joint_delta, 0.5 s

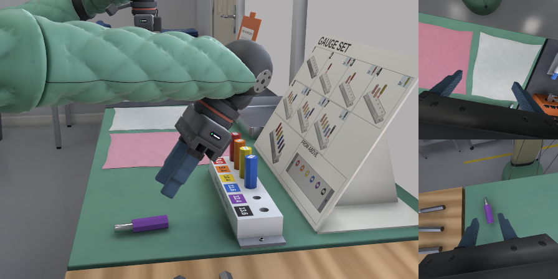R joints 110 54 -113 98 -60 112 -146, 690 -379 78, -57 -10 -81, -17 99 0, 43. L joints 107 54 -89 119 106 -98 66, 642 220 180, 0 0 -100, 0 100 0, 110. Torso joints 462. Base. Camera 691 -1043 362, 9 95 -31, 100 -10 0

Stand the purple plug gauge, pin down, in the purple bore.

R496506501513487497490500 B500500500
